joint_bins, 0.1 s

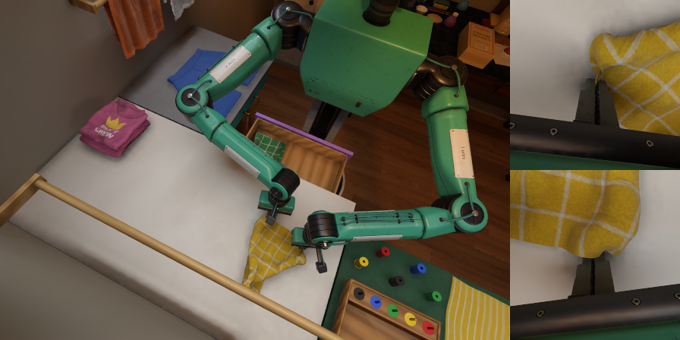R joints 72 25 -90 100 -115 83 62, 559 -44 793, 13 0 -99, 25 -97 3, 2. L joints 71 27 -86 89 74 -85 82, 605 94 793, -1 0 -100, 34 -94 0, 2. Torso joints 597. Base. Camera 896 -35 1664, -48 -14 -87, -42 90 9

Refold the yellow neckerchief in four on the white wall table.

128 128 128 128 128 128 128 0 128 128 128 128 128 128 128 13 128 128 128 128
